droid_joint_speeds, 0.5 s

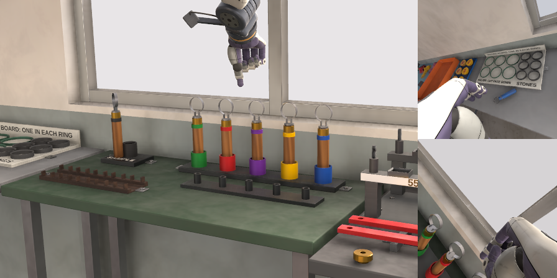R joints 3 98 -41 85 45 -10 65, 471 -676 1023, 19 -8 -98, 90 -37 21, 0, tips 21 44 80, 17 49 125, 6 44 74, -10 40 66, -22 38 60. L joints 56 4 -45 93 17 -103 46, 609 -3 1148, 0 0 -100, -100 0 0, 96, tips 15 12 123, 21 -106 124, 4 -106 125, -13 -107 122, -28 -104 102. Torso joints 843. Base. Camera -955 -277 1220, 95 -21 -22, -23 -97 -3

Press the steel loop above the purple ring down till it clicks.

[0.44, -0.07, -0.53, -0.05, -0.60, -0.07, 0.66, 1.00, 0.000, 0.000, 0.000, 0.000, 0.000, 0.000, 0.000, 0.000, 0.000, 0.000, 0.000, 0.000, 0.000, 0.000, 0.000, 0.00, 0.01, 0.00, 0.01, 0.00, 0.00, 0.00, 0.00, 0.000, 0.000, 0.000, 0.000, 0.000, 0.000, 0.000, 0.000, 0.000, 0.000, 0.000, 0.000, 0.000, 0.000, 0.000, 0.000, 0.000, 0.000, 0.000]
